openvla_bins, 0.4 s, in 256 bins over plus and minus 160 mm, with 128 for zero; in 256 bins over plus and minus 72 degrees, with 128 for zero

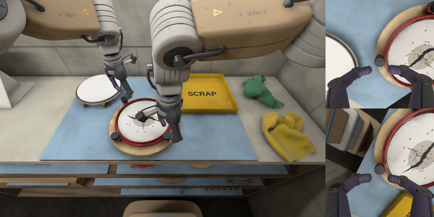R 15 73 447, 0 66 75, -47 -67 58, 31, tips 0 -24 130, 0 23 131. L -161 -58 563, 0 66 75, 72 52 -46, 31, tips 0 24 130, 0 -23 131. Base. Head 0 49. Camera 489, 0 -66 -75

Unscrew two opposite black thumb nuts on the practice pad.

128 144 148 128 131 131 62 128 128 128 128 128 128 127 144 146 129 131 132 62 128 128 128 128 128 128 128 128 128 128 128
